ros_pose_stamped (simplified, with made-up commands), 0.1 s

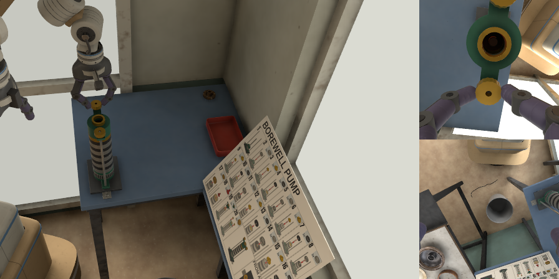R 339 -67 443, 0 0 -100, 0 100 0, 126, tips 0 -74 146, 0 74 147. L 369 249 257, 0 0 -100, -82 -57 1, 23, tips 0 19 146, 0 -20 147. Base. Camera 717 -531 1080, -3 67 -75, 98 18 11
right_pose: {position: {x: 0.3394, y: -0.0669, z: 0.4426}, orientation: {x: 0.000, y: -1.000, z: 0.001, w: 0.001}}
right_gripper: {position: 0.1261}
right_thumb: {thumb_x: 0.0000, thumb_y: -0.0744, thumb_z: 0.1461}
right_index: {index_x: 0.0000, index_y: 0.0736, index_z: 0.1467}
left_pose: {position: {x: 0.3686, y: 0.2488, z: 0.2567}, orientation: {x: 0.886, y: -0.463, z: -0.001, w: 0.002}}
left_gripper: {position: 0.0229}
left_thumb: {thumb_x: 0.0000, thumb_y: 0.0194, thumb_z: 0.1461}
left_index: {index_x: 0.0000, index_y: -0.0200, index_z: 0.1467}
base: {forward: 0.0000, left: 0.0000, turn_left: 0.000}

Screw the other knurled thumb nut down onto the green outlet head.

right_pose: {position: {x: 0.3392, y: -0.0668, z: 0.4428}, orientation: {x: 0.000, y: -1.000, z: 0.001, w: 0.001}}
left_pose: {position: {x: 0.3686, y: 0.2501, z: 0.2594}, orientation: {x: 0.888, y: -0.460, z: -0.001, w: 0.001}}
left_gripper: {position: 0.0270}
left_thumb: {thumb_x: 0.0000, thumb_y: 0.0224, thumb_z: 0.1461}
left_index: {index_x: 0.0000, index_y: -0.0230, index_z: 0.1467}
